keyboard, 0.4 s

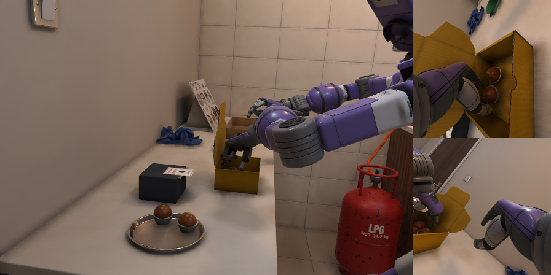R 190 222 1293, -69 67 -27, -63 -74 -24, 25, tips 15 19 124, 15 74 126, 6 43 74, -10 40 66. L 92 349 1054, -36 90 -25, 57 0 -82, 35, tips 15 -12 124, 15 -81 125, 6 -43 73, -10 -40 64. Base. Camera 399, 1 22 97, 100 -5 0

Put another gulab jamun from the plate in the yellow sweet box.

R> x1 L> a2 r39 s61 i2 e1 l2 z3 ring 0 0 1
